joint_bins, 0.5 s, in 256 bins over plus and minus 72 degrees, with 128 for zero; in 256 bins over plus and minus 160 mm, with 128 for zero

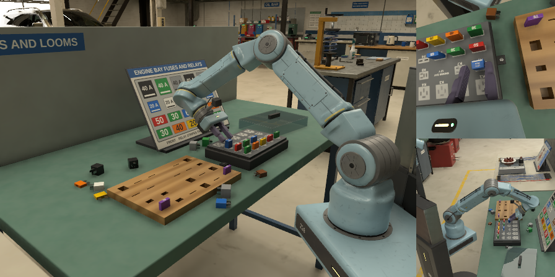R joints 66 49 31 85 -59 131 -30, 351 -326 78, -52 59 -62, 75 66 0, 30. Torso joints 482. Base. Camera 576 676 429, -16 -93 -33, -99 17 0

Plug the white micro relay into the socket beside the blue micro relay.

115 122 137 126 136 96 147 104 128 128 128 128
